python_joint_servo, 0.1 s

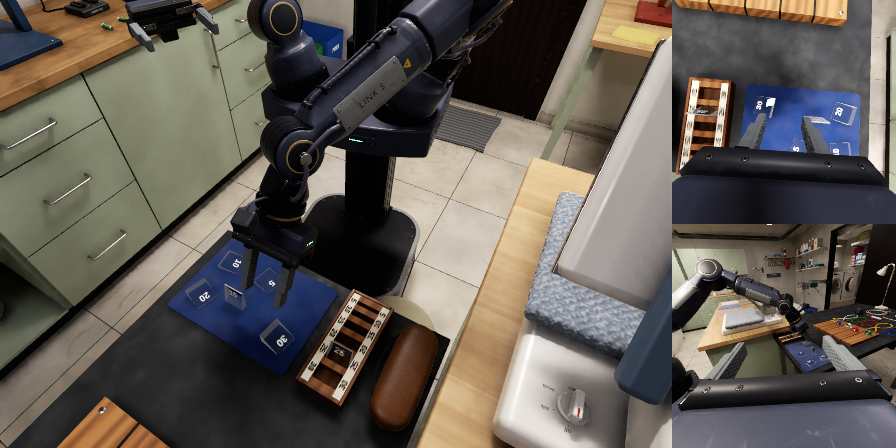R joints 35 -1 -2 126 70 82 43, 372 -207 290, 51 86 -7, 86 -51 1, 110. L joints -1 53 19 74 -55 41 36, 674 100 77, 46 -7 -89, -13 -99 1, 51. Torso joints 521. Camera 924 328 584, -61 -26 -75, -39 92 -1
right.servo_j([0.616, -0.013, -0.042, 2.205, 1.222, 1.423, 0.759])
right.gripper.move(0.110)
left.servo_j([-0.011, 0.924, 0.331, 1.285, -0.967, 0.721, 0.625])
left.gripper.move(0.051)
torso.move(0.521)

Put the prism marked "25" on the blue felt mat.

right.servo_j([0.616, -0.014, -0.041, 2.205, 1.222, 1.422, 0.761])
left.servo_j([0.107, 0.891, 0.380, 1.307, -0.974, 0.704, 0.540])
